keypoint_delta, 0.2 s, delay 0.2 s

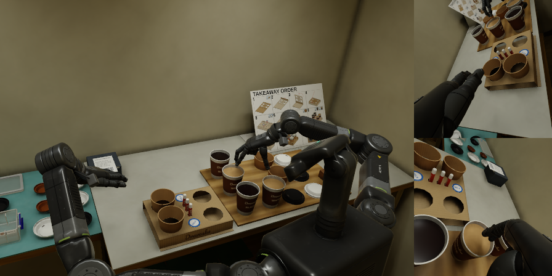R 229 778 1123, -1 100 0, -98 -1 18, 96, tips 15 -11 123, 24 104 125, 6 105 126, -10 40 66, -21 39 59. L -259 713 799, 0 100 0, -53 0 -85, 30, tips 56 -104 75, 26 -143 96, 4 -153 102, -18 -145 97, -40 -123 85. Base. Camera 933, 4 51 86, 100 -7 0

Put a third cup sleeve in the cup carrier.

R579505562497498497507500502t500500501i500501500m500500500r500500500l501500500 L500500500503500505498500497t500500500i500500500m500500500l500500500 B500500500
